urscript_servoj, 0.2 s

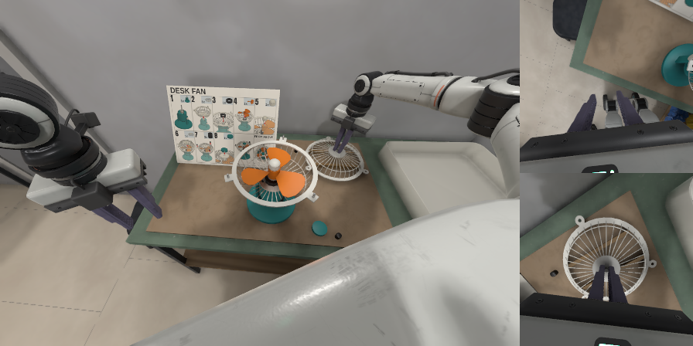R joints 89 58 -109 59 100 -73 64, 514 -517 88, -1 0 -100, -90 -44 1, 9. L joints 111 42 -107 118 102 -81 -103, 387 156 221, 0 0 -100, 7 -100 0, 49. Torso joints 378. Base. Head -21 51. Camera 141 -27 581, 58 -22 -78, -36 -93 0
servoj([1.5503, 1.0164, -1.9001, 1.0334, 1.7421, -1.2766, 1.1107]) # right
rq_move(236) # right
servoj([1.9302, 0.7303, -1.8609, 2.0569, 1.7851, -1.4093, -1.7995]) # left
rq_move(158) # left
set_torso([0.378])
set_base([0.000, 0.000, 0.0000])
set_head([-0.3673, 0.8947])

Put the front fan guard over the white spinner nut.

servoj([1.5576, 1.0196, -1.8986, 1.0386, 1.7396, -1.2844, 1.1130]) # right
rq_move(254) # right
set_base([0.000, 0.000, -0.0002])
